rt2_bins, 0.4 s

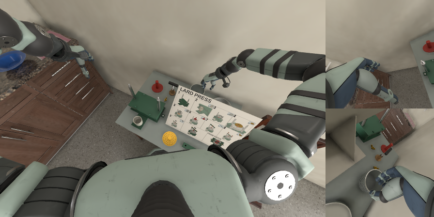R 491 -348 174, -14 -20 -97, 58 78 -25, 27, tips 13 19 104, 18 59 105, 4 59 106, -10 60 102. L 509 246 403, 1 1 -100, -100 0 -1, 81, tips 13 10 103, 18 -89 104, 3 -89 105, -11 -90 102. Base. Head -8 64. Camera 116 -9 738, 43 -6 -90, -14 -99 0

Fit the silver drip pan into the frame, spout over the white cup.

0 113 74 92 124 131 128 170 128 128 128 128 128 128 128 128 128 128 128 128 128 127 128 128 128 128 0 128 128 128 128 128 128 128 128 128 128 128 128 128 128 128 128 128
